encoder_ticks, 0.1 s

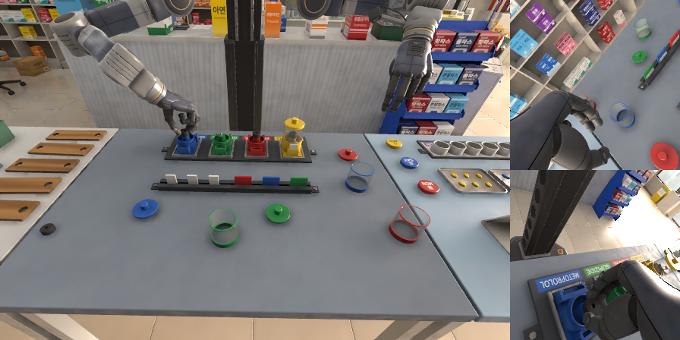R joints 57 73 -97 96 110 -85 -91, 355 -172 76, 0 0 -100, -62 79 0, 16, tips 15 32 124, 24 63 125, 6 63 125, -10 40 59, -21 41 54. L joints 95 87 -82 107 96 -62 -11, 424 373 203, 0 0 -100, -93 36 0, 29, tips 15 -25 125, 23 -69 126, 6 -69 125, -10 -40 66, -21 -39 60. Torso joints 566. Base. Camera 982 36 445, -77 1 -64, 0 100 2
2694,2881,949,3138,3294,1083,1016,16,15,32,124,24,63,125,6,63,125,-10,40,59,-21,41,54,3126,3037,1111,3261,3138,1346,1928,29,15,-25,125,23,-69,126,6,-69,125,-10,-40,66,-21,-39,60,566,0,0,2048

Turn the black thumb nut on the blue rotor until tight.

2821,2863,921,3236,3237,1239,1252,1,17,46,119,23,55,123,6,56,122,-10,41,58,-21,41,52,3125,3038,1112,3259,3138,1345,1929,29,16,-25,125,23,-69,126,6,-68,125,-10,-40,66,-21,-39,59,565,0,0,2048
